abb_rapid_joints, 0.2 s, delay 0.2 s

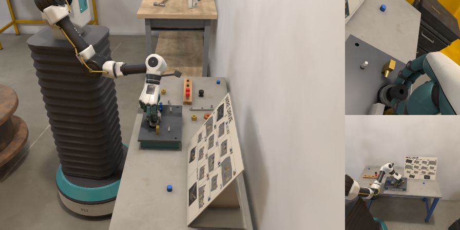R joints 24 2 76 -35 -100 85, 478 -346 909, -1 1 -100, -4 -100 -1, 21, tips 15 29 124, 24 65 125, 6 64 125, -10 42 56, -22 42 51. Torso joints 443. Base. Camera 761 -1449 1696, -15 81 -57, 98 18 0
MoveAbsJ [24.2,1.5,76.2,-35.5,-100.0,84.9], vmax, fine, tool0;
g_MoveTo 20.6;
Set_thumb [15.2,28.9,124.0];
Set_index [24.0,64.8,125.1];
Set_middle [6.4,64.3,124.6];
Set_ring [-10.3,42.3,55.9];
Set_little [-22.0,41.9,50.6];
Set_torso [443.2];
Set_base [0.0,0.0,0.0];

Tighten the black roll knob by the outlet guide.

MoveAbsJ [30.5,1.4,66.3,-35.0,-108.0,100.6], vmax, fine, tool0;
g_MoveTo 5.7;
Set_thumb [18.0,43.7,119.9];
Set_index [22.9,58.0,123.1];
Set_middle [6.2,58.6,122.6];
Set_ring [-10.5,42.3,55.8];
Set_little [-21.6,41.9,50.5];
